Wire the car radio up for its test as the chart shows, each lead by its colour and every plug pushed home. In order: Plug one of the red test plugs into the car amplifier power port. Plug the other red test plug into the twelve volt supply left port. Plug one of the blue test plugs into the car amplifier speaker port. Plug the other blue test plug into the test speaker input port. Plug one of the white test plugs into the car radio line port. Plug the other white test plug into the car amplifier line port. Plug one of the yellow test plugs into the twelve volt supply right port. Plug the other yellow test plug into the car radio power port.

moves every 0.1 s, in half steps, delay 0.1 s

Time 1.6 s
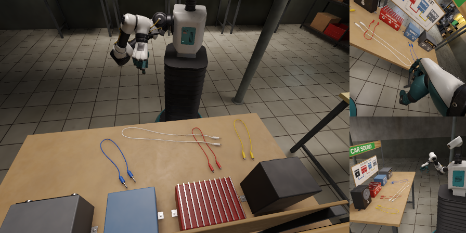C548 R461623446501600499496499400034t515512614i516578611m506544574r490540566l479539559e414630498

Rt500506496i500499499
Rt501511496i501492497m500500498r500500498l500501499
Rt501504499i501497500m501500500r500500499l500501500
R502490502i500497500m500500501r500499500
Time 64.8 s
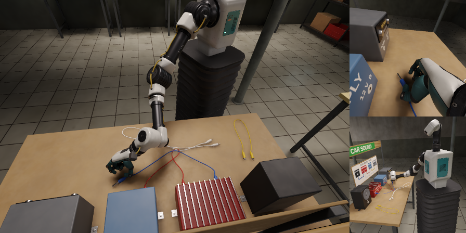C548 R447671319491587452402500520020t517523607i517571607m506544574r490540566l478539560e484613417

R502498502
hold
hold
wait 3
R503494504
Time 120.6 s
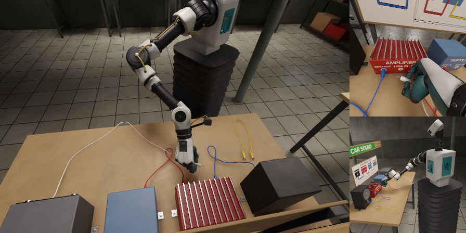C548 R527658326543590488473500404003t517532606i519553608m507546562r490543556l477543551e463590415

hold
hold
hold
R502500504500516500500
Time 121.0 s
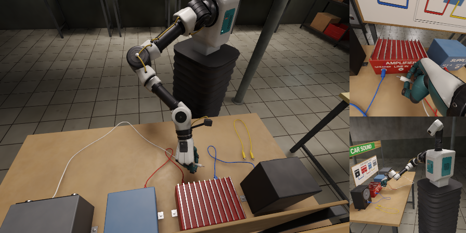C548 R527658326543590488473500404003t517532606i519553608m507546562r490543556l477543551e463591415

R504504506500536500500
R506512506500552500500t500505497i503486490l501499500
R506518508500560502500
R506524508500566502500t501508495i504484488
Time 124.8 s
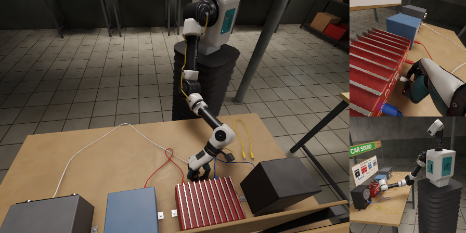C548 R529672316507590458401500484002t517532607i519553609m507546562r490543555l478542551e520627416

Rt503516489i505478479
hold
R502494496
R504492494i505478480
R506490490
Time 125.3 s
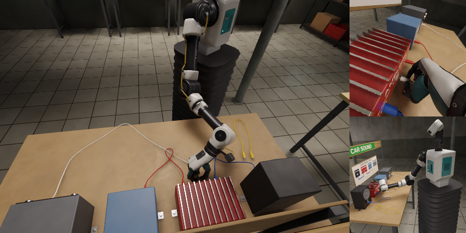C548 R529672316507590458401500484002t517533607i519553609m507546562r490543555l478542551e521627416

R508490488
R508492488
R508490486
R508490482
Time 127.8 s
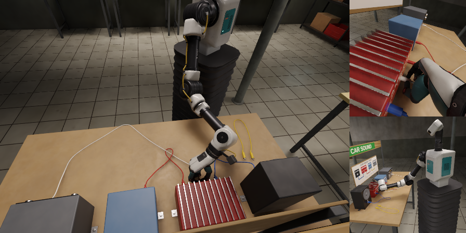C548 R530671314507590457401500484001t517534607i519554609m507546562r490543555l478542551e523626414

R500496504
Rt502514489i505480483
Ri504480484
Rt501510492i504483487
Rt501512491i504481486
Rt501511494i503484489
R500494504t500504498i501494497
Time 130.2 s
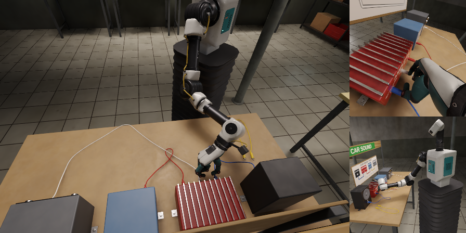C548 R543664320510590458403500477013t517528606i517567608m506543574r490541566l479539559e523627417

B478515551
B484511539
B492506521
hold
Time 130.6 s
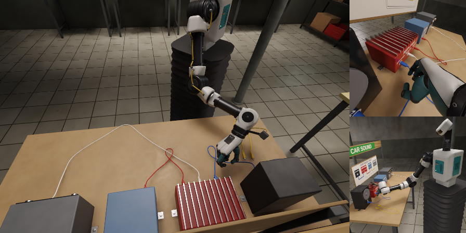C548 R564663331515590459407500464013t517528606i517567608m506543574r490541566l479539560e532627424

hold
hold
hold
hold
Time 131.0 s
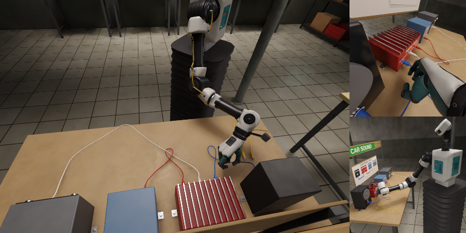C548 R565665330516590460407500463013t517528606i517567608m506543574r490541566l479539560e533627424

hold
hold
hold
hold
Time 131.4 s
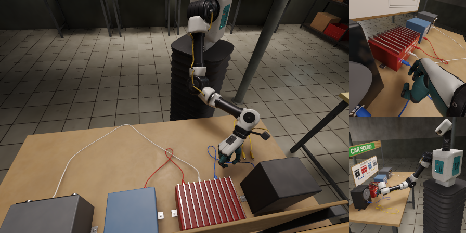C548 R565664330516590460407500463013t517528606i517567608m506543574r490541566l479539560e533627424

hold
R518496520500510500500
R538498541498518500500
R562506563498526500500
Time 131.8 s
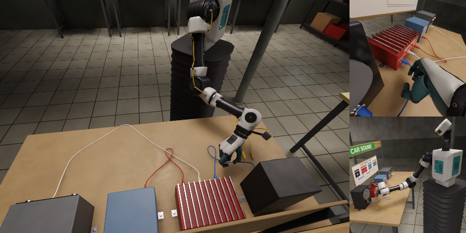C548 R567664332514590459405500467013t517528606i517567608m506543574r490541566l479539560e535627425

R576514576498530500500
R581518581500530500500
R579522579500530500500
R564520563498526500500
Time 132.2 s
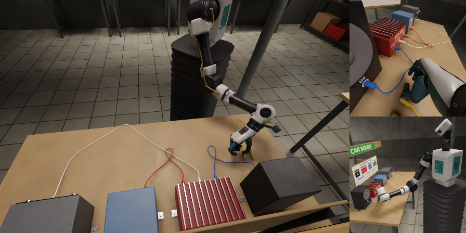C548 R581668348506590456401500487013t517528606i517567608m506543574r490541566l479539560e551628432

R547518547498522500500
R523510527500512500500
R508502512500506500500
R499498504
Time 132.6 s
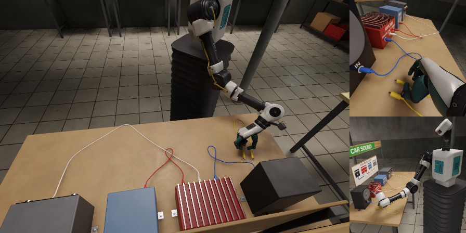C548 R590671356500589455400500500013t517528606i517567608m506543574r490541566l479539560e563626437

hold
hold
R500514490
R500528480502500498500
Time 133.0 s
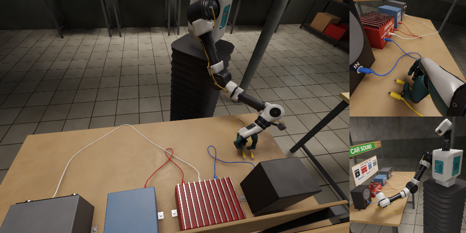C548 R590672355499589455400500501013t517528606i517567608m506543574r490541566l479539560e563626437

R496530483
R493520494
R489508502
R489502504
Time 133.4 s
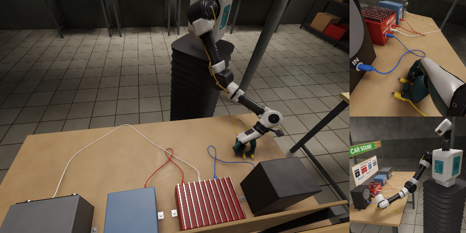C548 R589678352500590456400500501013t517528606i517567608m506543574r490541566l479539560e565623434

R487498503
R487500503
R489502504
R491504502
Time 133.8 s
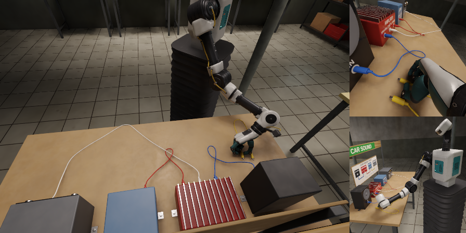C548 R586678352500590456400500501013t517528606i517567608m506543574r490541566l479539560e563625434

R493504503
R495504503
R497502503
hold
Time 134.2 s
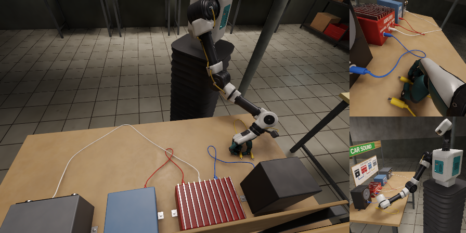C548 R585680353500590456400500501013t517528606i518567608m506543574r490541566l479539560e562625435

hold
R500500502t500504501i500495500
hold
hold
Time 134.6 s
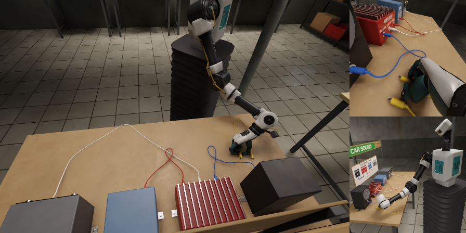C548 R585680352500590456400500501010t517529606i518564608m506543574r490541566l479539560e562625435

Rt500503500i501495500
R500502502i501495500
Rt500498500i501495500
Ri500495500
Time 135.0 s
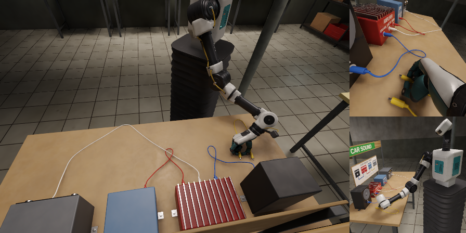C548 R585680352500590456400500501004t518532606i519559608m506543574r490541566l479539560e562625434

Ri500495500
Ri500495500
Rt500502499i500499499
Rt500506498i500497498m500500498r500500498l500501498
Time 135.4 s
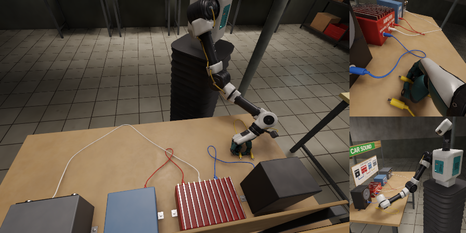C548 R585680352500590456400500501004t518530606i519554608m506543574r490541566l479539560e562625434

Rt500510497i501494496m500500497r500500497l501500497
R501490504t501514494i502488493m500500497l501500497
R501472504t502519489i504482487m500500497r500500497l501501497
R497454522t503517490i504483487m500500497r500500497l501500497
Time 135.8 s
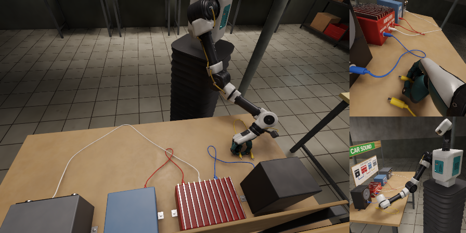C548 R585679353500590456400500501000t517534606i520555608m506544571r490540563l479539557e562625435

R490446555t502515492i502483490m500500497l500500498
R484458581t501510495i502487493m500500497r500500497l500500498
R484480584t502512494i503485492m500500497l500500498
R488496565t502515492i503484489m500500497r500501497l500501498
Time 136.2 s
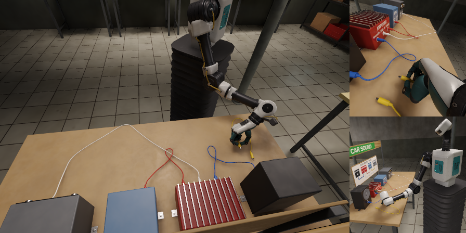C548 R583671364500590456400501501000t518534606i519555608m506544567r490540560l479540554e556631442

R495500534t502517490i504482487m500500497l500501498
R500498508t503519488i505480485m500500497
Rt502515491i503483488m500501498r499501498l500501498
Rt502511494i503487492m500501498
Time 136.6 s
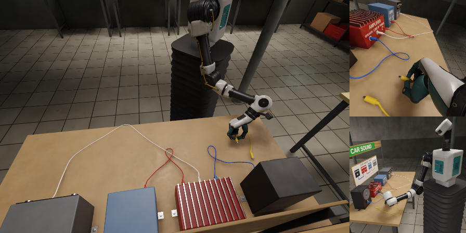C548 R582671370500590456400501501000t518534606i519555608m506544564r490541557l478541552e553634448

Rt501509495i502489493l500501499
Rm500501499r500502499
B498498500
B494494499
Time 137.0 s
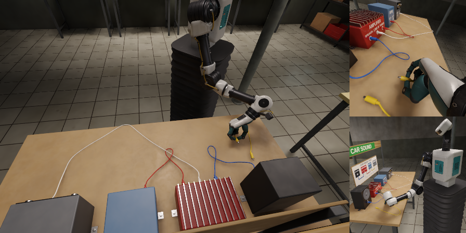C548 R582671370500590456400500501001t517534607i522555609m506545562r490543555l478542550e553634448

B490489498
B486484498
B482480498
B478477497
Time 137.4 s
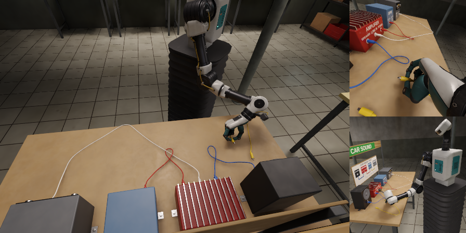C548 R575671368499590456400500502001t517534607i522555608m506545562r490543555l478542550e547634446

Rt503510495i499489493m500500501 B475474497
B473471496
B471469496
B469466496
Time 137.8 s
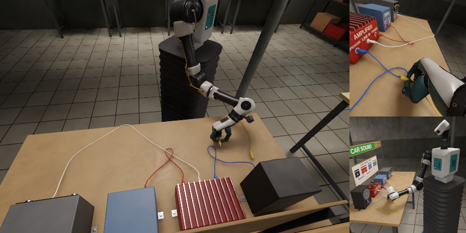C548 R557671364499590456400500503001t518534607i519555608m506545563r490543555l478542550e532634443

B468465496
B467464495
B467464495
B467465495
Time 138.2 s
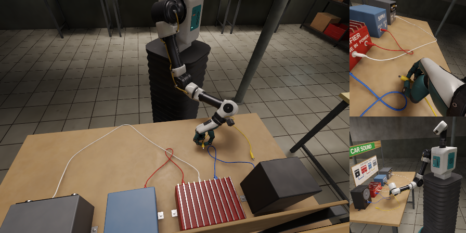C548 R536671359498590456400500504001t518534607i519555608m506545563r490543555l478542550e512634439

B469467496
B471469496
B473471496
B475473497
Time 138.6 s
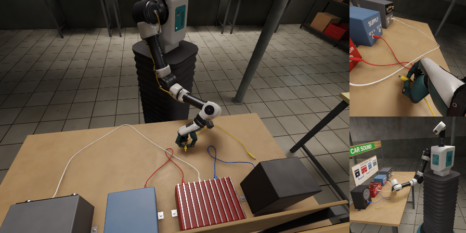C548 R515671356498590456400501505001t518534607i519555608m506545563r490543555l478542550e492634435

B478477497
B482480498
B486485498
B490489499
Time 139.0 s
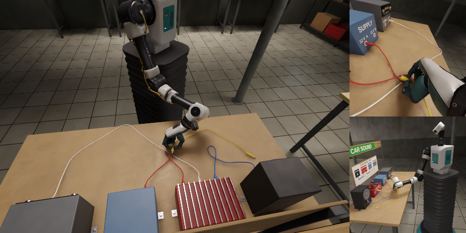C548 R500671353498590456400501506001t518534607i519555608m506545563r490543555l478542550e477634433

B494494499
hold
hold
R471492503500494500500
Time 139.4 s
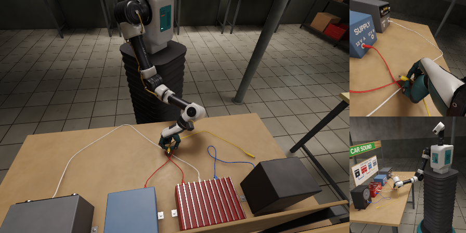C548 R497671352498590456400501506001t518534607i519555608m506545563r490543555l478542550e473634432

R433486503500490500500
R392484505500486500500
R370486503500484500500
R362488500502484502500
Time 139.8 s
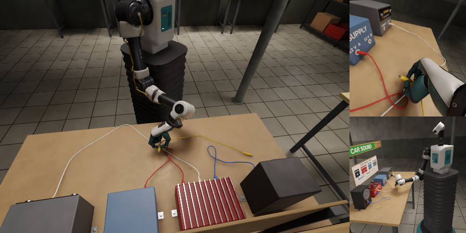C548 R482669353501590456400501499001t518534607i519555608m506545563r490543555l478542550e459637433

R363490494502484502500
R369492481500484502500t502511494
R383494462500484502500t501510494
R433500424502488500500t502511494
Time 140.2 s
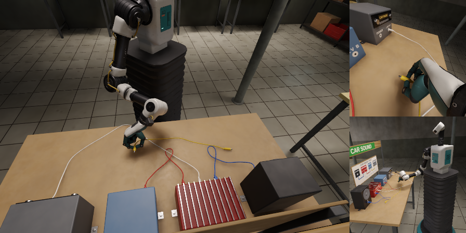C548 R454668350505590457401500487001t518534606i519555608m506545563r490543555l478542550e424632430

R490506389t502513493i503486491
R519510369t502515491i503484489
R528510369t502517490i504482488
R526508381t502519488i504481486
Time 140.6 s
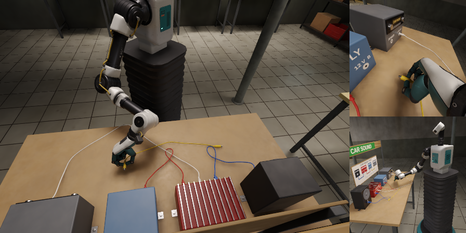C548 R450670327507590458401500483001t518534606i519555608m506545563r490543555l478542550e420625416

R521506396t503521486i505479484
R514504437
R508500477
R504498499
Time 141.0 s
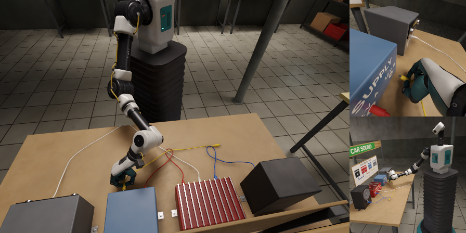C548 R454672309507591458401500483001t519534606i519555608m506545563r490543555l478542550e438623405

Rt502517490i504482487m500500499
Rt501513493i503486490m500500498l500501499
Rt501509495i503489493
Rm500500499
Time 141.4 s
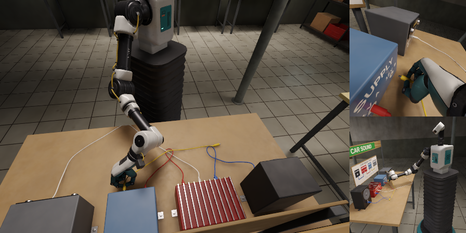C548 R454672308507590458401500483001t518534606i519555609m506545562r490543555l478542550e439623405

Rm500500501l501499501
hold
hold
R503494492498496500500
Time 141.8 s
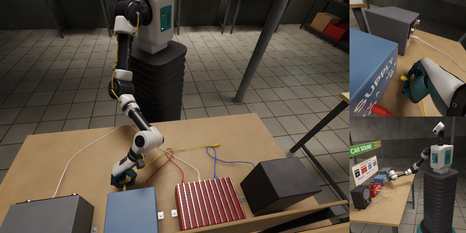C548 R454672308507590458401500483001t518534606i519555609m506545562r490544555l478542550e439623405

R507494483498494500500
R508494479
R507496485
R504496490
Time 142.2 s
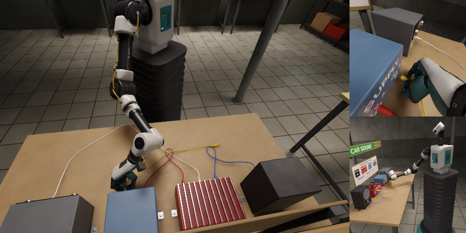C548 R455672305509590457402500481001t519534606i519555609m506545562r490544555l478542550e441622404

R501496492
R501494494
R501494496
R503492494t501512494i503487491
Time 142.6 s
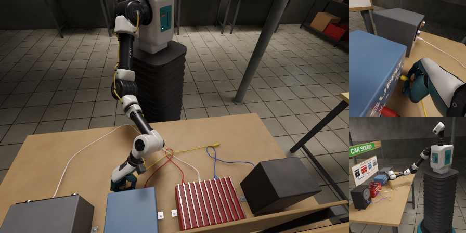C548 R455672303508590457402500481001t518534606i519555609m506545562r490544555l478542550e444622403

R503492492t501514492i503485489
R503492492t502516491i504483487
Rt503518489i505481485
Rt504520487i505479483
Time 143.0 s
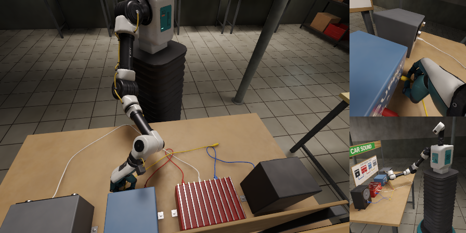C548 R455672302508590458402500481001t517534606i519555609m506545562r490544555l478542550e445621402

Rt503521487
hold
hold
R507492495
R508492491
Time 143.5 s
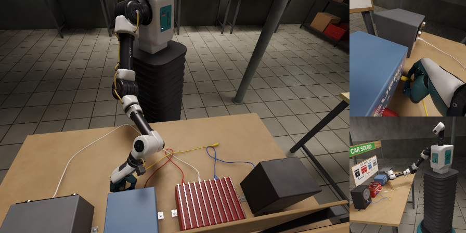C548 R455672302508590458402500481001t517535606i519555609m506545562r490544555l478542550e445621402

R510492487
R509492485
R509490485
hold
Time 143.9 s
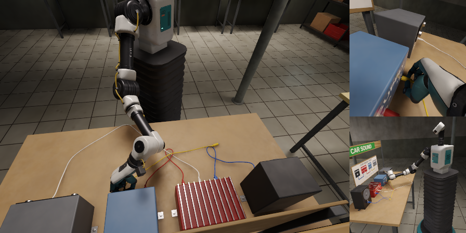C548 R456671302508590458402500481000t516535606i519555609m506545562r490544555l478542550e446620401

R510492487
hold
R510494491
R508494491
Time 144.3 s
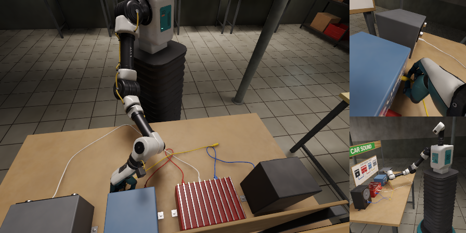C548 R456671300508590458402500481000t516535606i519555609m506545562r490544555l478542550e447620400

hold
R506492491
R505492497
R504494503t505520487
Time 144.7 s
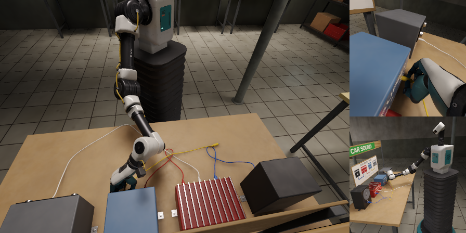C548 R456671300508590458402500481000t516535606i519555609m506545562r490544555l478542550e447620400

R503496507
R501496508
hold
hold
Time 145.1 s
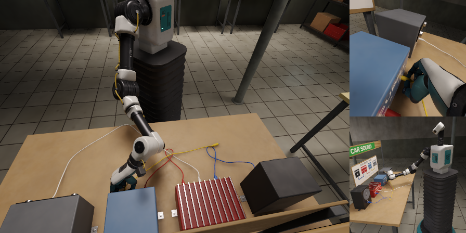C548 R456672301508590457402500481001t518535606i519555609m506545562r490544555l478542550e446621401

hold
R501492504t502511494i503488492
R501490504t499500500i500499500
Rt500498500i500502500
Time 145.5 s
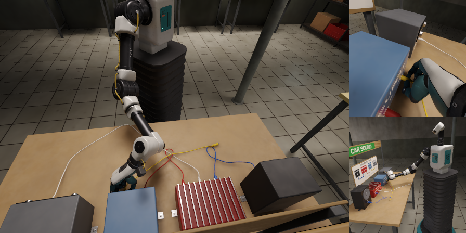C548 R456671301508590458402500481001t518535606i518555609m506545562r490544555l478542550e446621401

R499488506t500495501i500504500
R498476510t499490499i499512498m500499503r500499502l500499501
R499460516500498500500t499488499i498517498m500498507r500497504l501498505
R507454521500488500500t499492499i498512499m500498508r500498504l500499504
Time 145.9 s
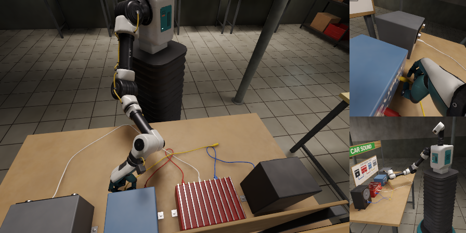C548 R456668302508590457402500480012t518527607i518564608m506545564r490543556l478541551e444621401

R521456532500472500500i499505500m500499507r500498507l501498504
R553464547500454500500m500500505l500499504
R583474560500440500500l501499504
R604484568500434500500m500500502r500500502l500501503
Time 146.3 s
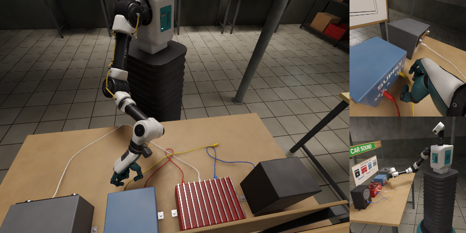C548 R464660310518590460409500458021t517521606i517572608m506543572r490540564l478539557e433622405

R612490569500434500500r500500502l500500502
R618494570500434500500l500500501
R619496568500436500500
R619500568500436498500
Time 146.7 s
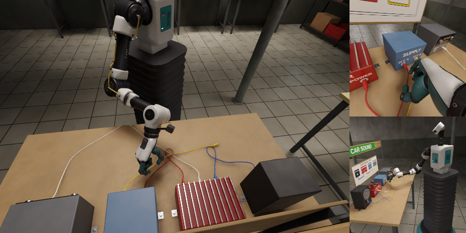C548 R487659324533590473438499422021t517521606i517572608m506543574r490540566l478539559e431628414

R619502568500438498500
R619504568500438498500
R619506568500438498500
R619508568500438498500
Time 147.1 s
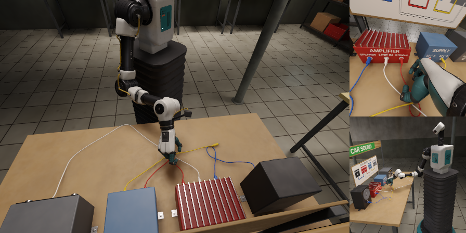C548 R512660339542590490478500402021t517521606i517572608m506543574r490540566l478539559e440634424

R619510566500436498500
R619514566500434498500
R617518564500434500500
R610522561500434500500
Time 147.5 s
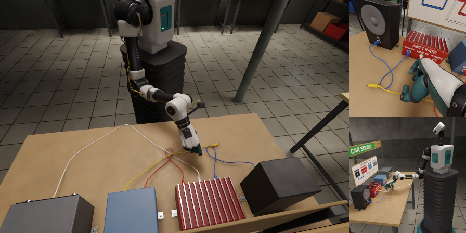C548 R536663354543590510523500403021t517521606i517572608m506543574r490540566l478539559e453637430

R598528555500436498500
R565532537500452498500
R532532517502470500500
R509522508502486500500
